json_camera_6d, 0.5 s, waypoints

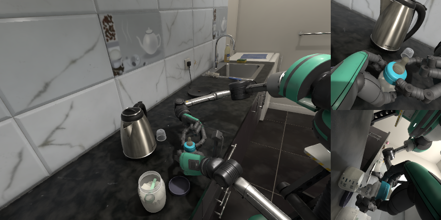R 101 137 658, -33 71 -62, 91 7 -41, 39, tips 16 19 125, 24 73 125, 6 73 125, -10 43 55, -22 41 50. L 97 176 661, 15 6 99, 99 -5 -15, 45, tips 14 -15 124, 23 -76 126, 6 -75 125, -10 -43 56, -22 -42 51. Camera 1390, -11 -88 -47
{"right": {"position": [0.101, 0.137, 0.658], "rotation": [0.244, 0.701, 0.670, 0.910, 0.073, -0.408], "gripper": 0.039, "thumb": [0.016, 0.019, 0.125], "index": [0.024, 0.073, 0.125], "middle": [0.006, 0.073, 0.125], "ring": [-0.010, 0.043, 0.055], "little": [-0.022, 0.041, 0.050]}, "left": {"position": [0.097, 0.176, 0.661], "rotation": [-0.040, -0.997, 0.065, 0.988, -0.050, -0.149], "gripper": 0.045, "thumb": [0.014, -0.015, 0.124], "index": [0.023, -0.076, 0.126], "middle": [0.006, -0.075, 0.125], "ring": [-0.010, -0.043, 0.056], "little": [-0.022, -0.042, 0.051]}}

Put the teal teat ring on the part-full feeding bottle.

{"right": {"position": [0.101, 0.141, 0.660], "rotation": [0.265, 0.702, 0.661, 0.886, 0.094, -0.454], "gripper": 0.025, "thumb": [0.016, 0.036, 0.121], "index": [0.023, 0.065, 0.124], "middle": [0.006, 0.065, 0.123], "ring": [-0.010, 0.043, 0.056], "little": [-0.021, 0.041, 0.051]}, "left": {"position": [0.098, 0.176, 0.662], "rotation": [-0.040, -0.997, 0.065, 0.988, -0.049, -0.149], "gripper": 0.030, "thumb": [0.015, -0.032, 0.121], "index": [0.023, -0.067, 0.124], "middle": [0.006, -0.066, 0.122], "ring": [-0.010, -0.043, 0.056], "little": [-0.021, -0.041, 0.052]}}
